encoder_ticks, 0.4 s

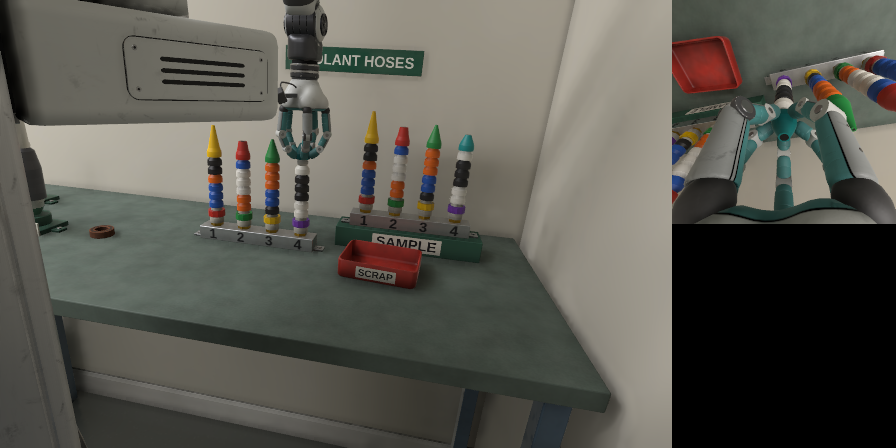R joints -29 34 112 0 34 -29, 492 235 1087, 1 0 -100, 53 85 0, 25, tips 0 -21 146, 20 -6 147, 12 17 146, -12 16 146, -19 -6 146. Torso joints 911. Base. Camera -85 -428 1231, 68 65 -33, 70 -71 6
1724,2431,3321,2044,2436,1718,25,0,-21,146,20,-6,147,12,17,146,-12,16,146,-19,-6,146,911,0,0,2048

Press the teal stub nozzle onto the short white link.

1724,2454,3319,2044,2415,1718,11,0,-1,133,-12,4,124,-7,-9,124,9,-9,125,10,2,125,911,0,0,2048
